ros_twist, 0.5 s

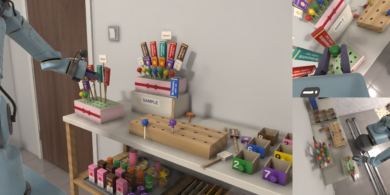R 611 285 208, 74 -55 -38, -66 -71 -26, 26. Base. Camera -96 -557 391, 76 60 -25, 62 -78 1

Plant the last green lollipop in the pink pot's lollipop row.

twist: {linear: {x: 0.005, y: 0.036, z: -0.089}, angular: {x: -1.08, y: 0.03, z: 0.28}}
gripper: {position: 0.019}
cmd_vel: {linear: {x: 0.000, y: 0.000}, angular: {z: 0.000}}
